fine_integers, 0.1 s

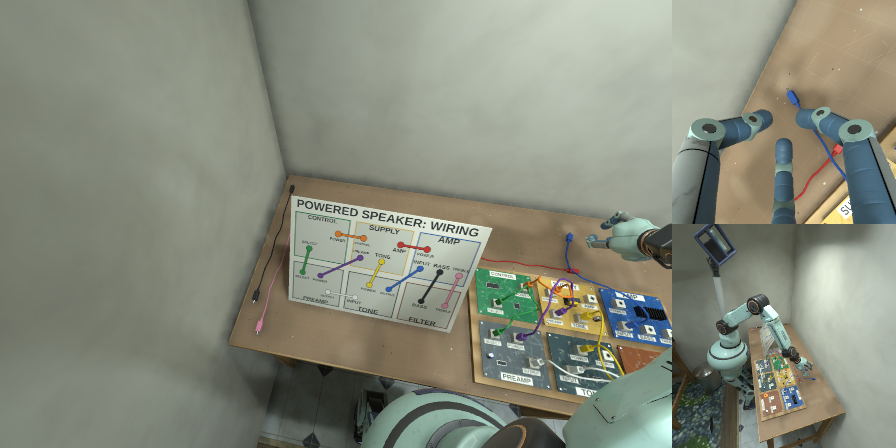R 532 -375 126, 62 -12 -78, -79 -1 -62, 26, tips 0 -21 146, 19 11 147, -18 10 146. Base. Camera 37 224 754, 53 11 -84, 20 -98 0
53175,-37539,12585,-18439,19047,-7691,2643,0,-2105,14613,1852,1079,14679,-1837,1050,14621,0,0,0

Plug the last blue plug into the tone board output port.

54671,-37382,7997,-16634,20310,-7616,2630,0,-2113,14612,1896,1064,14661,-1830,1049,14625,-1,11,0
